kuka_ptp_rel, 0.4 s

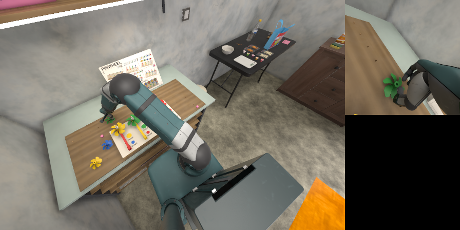R joints -28 49 93 2 0, 621 317 30, 0 0 -100, 88 47 0, 10, tips 18 30 106, 18 65 108, 6 43 74. Torso joints 613. Base. Camera 1 138 752, 48 -27 -84, -49 -87 0

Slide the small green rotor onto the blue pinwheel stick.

PTP_REL {A1 -0.68, A2 1.40, A3 -0.29, A4 -1.13, A5 0.15}
GRIP(9.4)
